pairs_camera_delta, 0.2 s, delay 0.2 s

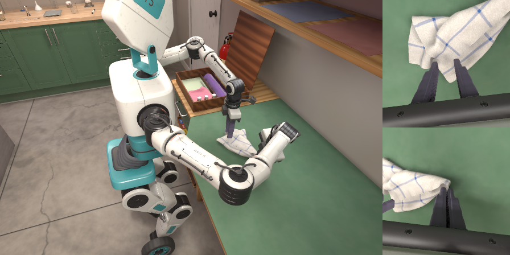R 294 132 1014, -11 44 89, 20 89 -41, 2. L 185 26 1127, 0 75 66, 10 66 -75, 32. Base. Camera 812, -1 -75 -66

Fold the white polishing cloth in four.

R: position x=+0 y=+0 z=+0 rotation rx=+0.1 ry=+0.0 rz=+0.0 grip=-1 | L: position x=-4 y=-4 z=+3 rotation rx=+0.1 ry=+12.8 rz=+11.1 | base forward=+0 left=+0 turn_left=+0.0
